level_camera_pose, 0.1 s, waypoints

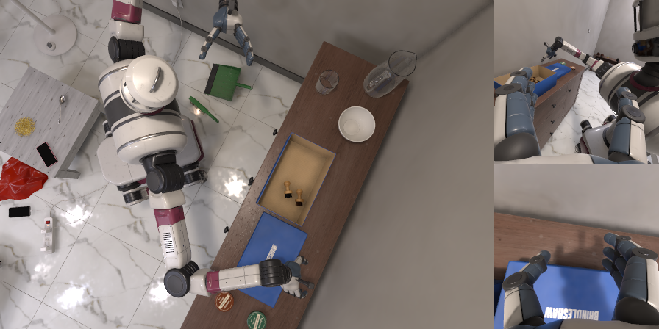R 207 1051 -305, 55 79 -27, -28 -14 -95, 84, tips 0 -52 145, 23 50 147, 0 50 147, -23 50 147. L -60 824 430, -2 7 -100, -99 -12 2, 126, tips 0 76 145, 23 -74 147, 0 -74 147, -23 -74 147. Camera 1964, 0 99 11, 100 0 0
R552763174555579473472486405084t500500500i500500500m500500500r500500500 L485706357498507400401488502126t500500500i500500500m500500500r500500500

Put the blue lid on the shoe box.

L486706358497507400401488502126
